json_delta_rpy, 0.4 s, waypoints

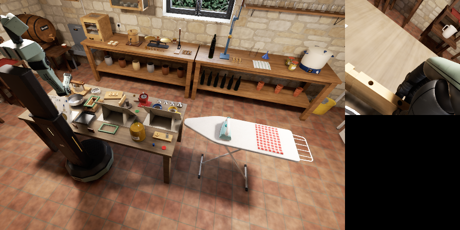R 464 336 96, -1 -17 -99, 4 99 -17, 12, tips 20 41 148, 31 72 150, 8 72 150, -14 51 68. Base. Camera -851 -1315 1447, 68 15 -72, 24 -97 3

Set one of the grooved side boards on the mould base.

{"arm": {"position": {"x": 13.6, "y": -15.0, "z": 66.4}, "rotation": {"roll": 3.2, "pitch": 2.2, "yaw": -8.9}, "grip": 0.00, "thumb": {"thumb_x": 1.9, "thumb_y": 21.4, "thumb_z": -7.5}, "index": {"index_x": -1.8, "index_y": -11.1, "index_z": -3.7}, "middle": {"middle_x": -0.6, "middle_y": -10.5, "middle_z": -4.5}, "ring": {"ring_x": 0.0, "ring_y": 1.4, "ring_z": -1.2}}}
